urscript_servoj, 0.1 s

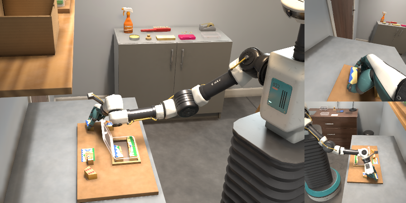R joints 34 33 46 -18 -64 118, 506 -677 47, 47 -24 -85, -44 -90 1, 37, tips 15 10 125, 15 81 126, 6 44 74, -10 40 66, -21 39 59. Torso joints 395. Base. Camera 1057 676 952, -49 -73 -48, -84 54 4
servoj([0.5853, 0.5721, 0.8066, -0.3144, -1.1166, 2.0620])
rq_move(155)
set_thumb([0.015, 0.010, 0.125])
set_index([0.015, 0.081, 0.126])
set_middle([0.006, 0.044, 0.074])
set_ring([-0.010, 0.040, 0.066])
set_little([-0.021, 0.039, 0.059])
set_torso([0.395])
set_base([0.000, 0.000, 0.0000])

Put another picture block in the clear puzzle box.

rq_move(196)
set_thumb([0.015, 0.014, 0.125])
set_index([0.015, 0.077, 0.126])
set_middle([0.006, 0.044, 0.072])
set_ring([-0.010, 0.040, 0.064])
set_little([-0.021, 0.039, 0.057])
set_base([0.000, 0.000, 0.0001])
